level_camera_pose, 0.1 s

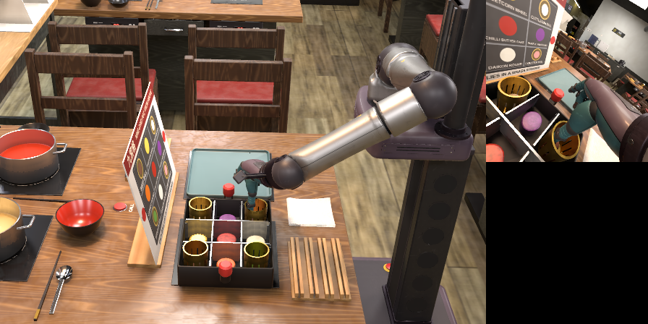R 29 969 1381, -23 95 23, -32 -30 90, 68, tips 15 -10 124, 16 103 125, 6 43 74, -10 40 65, -22 39 59. Base. Camera 1060, 2 54 84, 100 -3 0
R507742595477595523468470590068t500500500i500500500m500500500r500500500l500500500 B500500500

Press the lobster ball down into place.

R507746595477595523468471590068t501500500m500500499
